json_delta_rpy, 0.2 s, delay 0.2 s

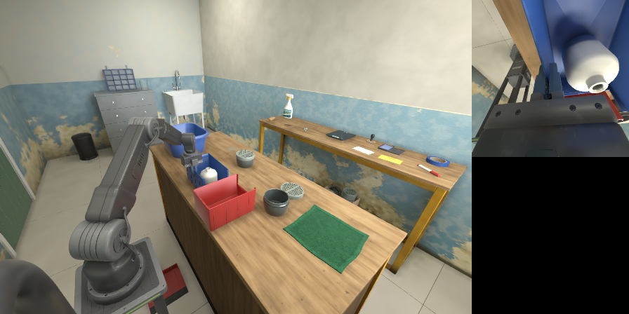R 386 416 105, 3 0 -100, 100 -2 3, 3. Camera 72 -425 636, 51 73 -46, 82 -57 0

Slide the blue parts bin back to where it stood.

{"arm": {"position": {"x": 18.2, "y": 0.1, "z": 0.0}, "grip": 0.00}}
